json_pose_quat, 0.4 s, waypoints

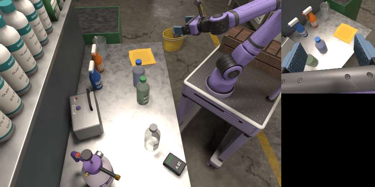R 432 -333 539, 2 -91 -41, -100 -4 4, 94. Camera 1205 75 1089, -45 -40 -80, -67 75 0
{"arm": {"position": [0.432, -0.333, 0.539], "rotation": [0.390, 0.611, -0.575, 0.380], "gripper": 0.094}}

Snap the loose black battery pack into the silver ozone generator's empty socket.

{"arm": {"position": [0.523, -0.270, 0.437], "rotation": [0.279, 0.666, -0.625, 0.296]}}
